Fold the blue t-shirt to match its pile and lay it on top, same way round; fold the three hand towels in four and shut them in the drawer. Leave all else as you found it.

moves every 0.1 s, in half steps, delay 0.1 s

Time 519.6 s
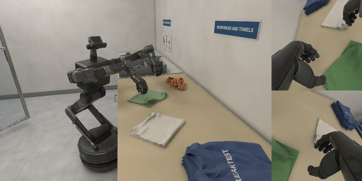C522 R503627566506600496574493434050t515515624i521579625m504580625r487580622l472582609e413583545 L535610609503600495455506589049t515485624i521421625m504421625r488420622l472418609e515584709

R449444457500484500500 L488490470497488499500
R451442456500484500500 L490490469499486498500
R451442456499484498500 L491490471499486498500e498482471
R452442458499484498500 L488488470499486498500e497480470
R451442456499484498500e465492487 L488488470497486499500e497482470
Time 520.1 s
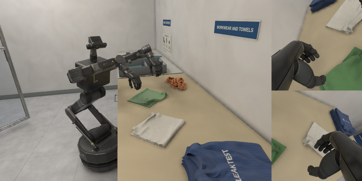C522 R491612555508600496583491445050t515515624i521579625m504580625r487580622l472582609e396579537 L533607601504600494444507583049t515485624i521421625m504421625r488420622l472418609e514580701

R462456468500486500500e456498486 L489492476497490499500e496492477
R479478482 L496496489499494498500
hold
hold
hold
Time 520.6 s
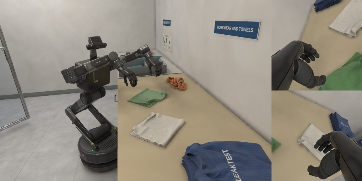C522 R487607551508600496586491450050t515515624i521579625m504580625r487580622l472582609e390578535 L532607598505600494440508580049t515485624i521421625m504421625r488420622l472418609e514579698

hold
hold
hold
R498500501 L498500501
L498500501
hold
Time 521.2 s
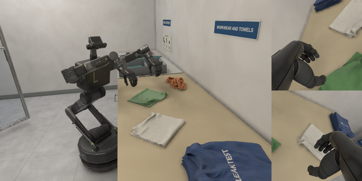C522 R487607551508600496586491450050t515515624i521579625m504580625r487580622l472582609e390578535 L532607598505600494440508580049t515485624i521421625m504421625r488420622l472418609e514579698

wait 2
B500500506
B500500516
B500500529
B500500541
B500500552
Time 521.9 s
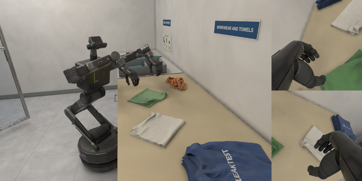C522 R493607556508600497589491455050t515515624i521579625m504580625r487580622l472582609e399578535 L535607606506600494436508576049t515485624i521421625m504421625r488420622l472418609e511579707

B500500560
B500500569
B500500575
L498498501 B500500580
B501500582
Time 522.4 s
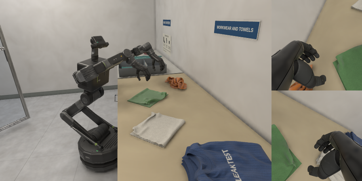C522 R515607584509600499597491477050t515515624i521579625m504580625r487580622l472582609e430578542 L545607642507600495420508559049t515485624i521421625m504421625r488420622l472418609e497579736

B501500584
B500500583
B500501579
B500501575
B500500568
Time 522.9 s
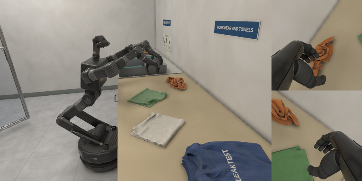C522 R533607623509600501599491506050t515515624i521579625m504580625r487580622l472582609e463578559 L544607688508600498406508534049t515485624i521421625m504421625r488420622l472418609e472579764

B500500560
B500500549
B500500539
B500500527
B500500515
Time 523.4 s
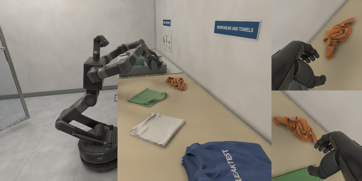C522 R538607650508600503597491524050t515515624i521579625m504580625r487580622l472582609e479578572 L537607716508600499402508516049t515485624i521421625m504421625r488420622l472418609e454579776

hold
hold
hold
hold
hold
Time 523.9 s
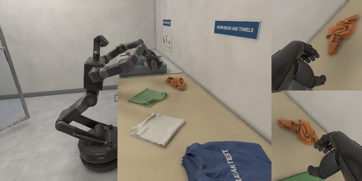C522 R538607653508600503596491525050t515515624i521579625m504580625r487580622l472582609e480578573 L537607718508600499401508514049t515485624i521421625m504421625r488420622l472418609e453579776

R515512490502498495500t500503500i500497500m500497500r500497500l500498500 L516512480496508493500t500503500i500497500m500497500r500497500l500497500
R533526477504496486500i500498500m500499500r500495500l500496500 L532524459495514487500t500508500i500492500m500491500r500492500l500492499
R543538470505496484500t501515498i500493499m500497499 L545536448493518483500t500510500i500491500m500490500r500491500l501494500
R543536470507496483500t500501500i500499500m499500500 L546532447492518482500
R541536471507496483500t501511499i500493500m500496500 L544534451492518482500i500497500l501500500
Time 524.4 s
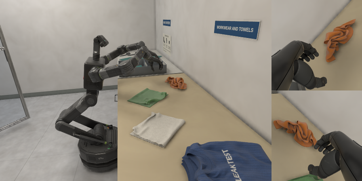C522 R545613649516598506595483527038t515523623i521575625m504577625r487576622l472578609e479585568 L544612710517598494404518523066t515494624i521413625m504412625r488412622l473411609e458585774

R541534471505496484500t500495501i500501501m500498501 L541532450492518482500t500501500l500498499
R542534472504496482500i500501500 L542532452492518482500r500499500l499497499e528530476
R542534472506496481500 L544532451490518482500
R542536472507496483500 L544534451490516482500
R542536472507496483500 L544536451492516482500
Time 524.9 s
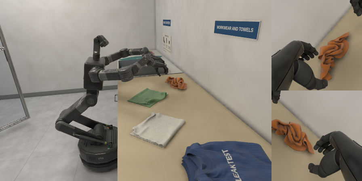C522 R556622642531595511590467530040t515520624i521575625m504575626r487575622l472578609e477594562 L556621697529594484413533536070t515496624i521411625m504411625r488410622l473410609e465593768

R542536472505496484500t500499500e492526486 L544534451492518482500
R540534473505496484500e494528489 L544532451492518482500
R542534472505496484500e495532491 L544532451492518482500
R542536472507496483500e496538493 L543534454492518482500
R542536472507496483500 L545534453490518482500
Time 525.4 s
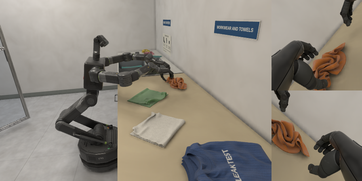C522 R568631635543589517583454531041t515519624i521575625m504575626r487575622l472578609e475602559 L568630684540588473426548547070t515496624i521411625m504411625r488410622l473410609e472603758

R538532474505496484500 L541530455490516482500
R524520485503498489500 L526520472
L509506491499504494500
hold
R496494502
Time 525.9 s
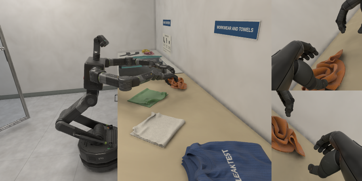C522 R575637631550584521578446531041t515519624i521575625m504575626r487575622l472578609e475607558 L576635676545582465436557551070t515496624i521411625m504411625r488410622l473410609e475611750

R498498501
hold
L496498502
R498496505
L496496505
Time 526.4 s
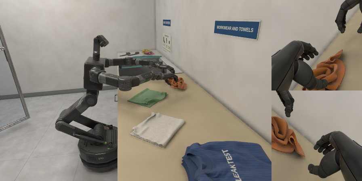C522 R575637631550584521578446531041t515519624i521575625m504575626r487575622l472578609e475607558 L576635676545582465436557551070t515496624i521411625m504411625r488410622l473410609e475611750

hold
hold
L496498500
hold
R507504508499504498500 L502504499
R520520516500510496500 L509514495
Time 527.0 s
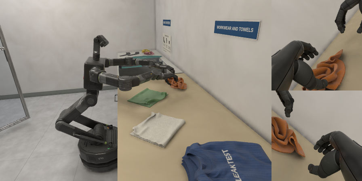C522 R576637631551584520578445530041t515519624i521575625m504575626r487575622l472578609e476607559 L576636676545582465436557551070t515496624i521411625m504411625r488410622l473410609e475611750

R531536524502516495500 L516524491
R537540525502518495500 L521526493
R539536524501520493500 L522526490
R537534525501520493500 L520524491
R537536525501520493500 L520524491
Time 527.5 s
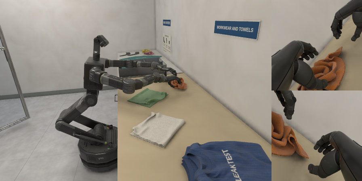C522 R586647637557581513579442518041t515519624i521575625m504575626r487575622l472578609e482619571 L582643674545582465436557551070t515496624i521411625m504411625r488410622l473410609e477617741

R537538525501518493500e524536564 L520524491
R534530520502514495500 L515524494
R526516513 L507522496
R522504506 L501518502
R521502505499500498500 L498516501
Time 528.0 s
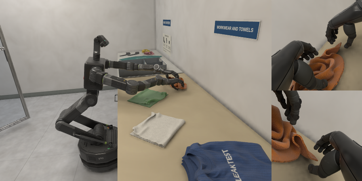C522 R594654641561579508579439510041t515519624i521575625m504575626r487575622l472578609e486624583 L586649672545582465436557551070t515496624i521411625m504411625r488410622l473410609e478622732

R523502504 L499518503
R521502505 L501518502
R515500503 L500512500
R506498503
hold
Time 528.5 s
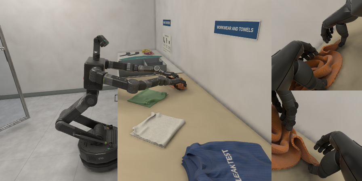C522 R599655642561579508578439510041t515519624i521575625m504575626r487575622l472578609e488624588 L587652672545582465436557551068t515494624i521411625m504411625r488410622l473410609e478624729

L496504502t500503500
hold
Lt500504500
Rt500502500i500498500m500497500r500496500l501498500 Lt500505500
R500500500t500505500i500496500m500495500r500494500l501495500
Ri500496500m500494500r500494500 Lt500506500
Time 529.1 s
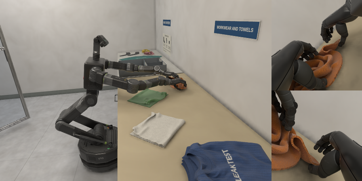C522 R599655642561579508578439510039t515520624i521574625m504573626r487573622l472577609e488624588 L587653673545582465435557551067t515493624i521411625m504411625r488410622l473410609e478623728

Rt500504500i500496500m500494500r500494500l500496500
Rt500503500i500496500m500494500r500494500l500496500 Lt500506500
Rt500503500i500496500m500494500r500494500l500496500 Lt500507500
Rt500504500i500496500m500494500r500494500l500495500 Lt500507499
Rt500504500i500496500m500494500r500494500l500495500
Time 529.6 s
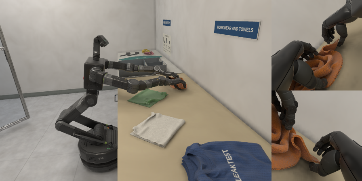C522 R599655641561579508578439510025t515525624i521567625m504564626r487564622l473570609e488625588 L587652673545582465436557551068t515494625i521411625m504411625r488410622l473410609e478623728

Rt500504500i500496500m500494500r500494500l500495500 Lt500508499
Rt500504500i500496500m500494500r500494500l500495500
Rt500504500i500496500m500494499r500494499l500495500
Rt500504500i500495500m500494499r500494499l500494500 Lt500508499
Rt500504500i500495500m500495500r500494500l500494500
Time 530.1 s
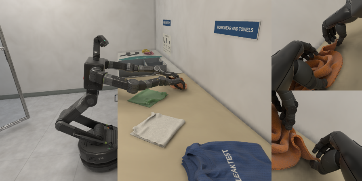C522 R599655641561579508578439510012t516531624i521561625m504554625r487554622l473561609e488624588 L587652672545582465436557551068t515494624i521411625m504411625r488410622l473410609e478623728

Rt499505500i500495500m500495500r500495500l500494500 Lt500509499
Rt499505500i500495500m500495500r500495500l500494500
Rt500505500i500495500m500496500r500497500l500494500
Rt500506500i500494500l500494500
Rt500508499i500494499 Lt500509500
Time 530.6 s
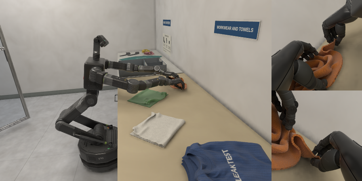C522 R599655641561579508578439510002t515535625i521555626m504549626r487547622l472552610e488624588 L587652672545582465436557551069t515495624i521411625m504411625r488410622l473410609e478623728

Rt500504499i500492498
Rt501510497i500494498m501495498
Rt501517495i499492497m501493497 Lt501510499
Rt502524492i498489496m501492496
Lt501510498
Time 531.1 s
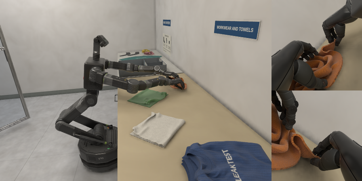C522 R599655641561579508578439510000t515536626i521552626m504550627r487547622l472549610e488624588 L587652672545582465436557551069t515495625i521411625m504411625r488410622l473410609e478623728

Rt502524491
R499498503i499488495
hold
hold
R498498501
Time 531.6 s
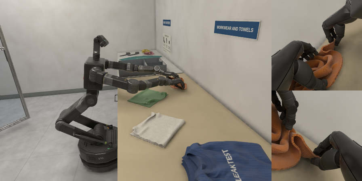C522 R600655641561579508578439510000t514536626i520552626m504550627r487547622l472549610e488625588 L587652672545582465436557551069t515495624i521411625m504411625r488410622l473410609e478623728

Lt501509499
Lt501508499
R499498503
R499500503 Lt501507499
hold
Lt501506499
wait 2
Lt501507499
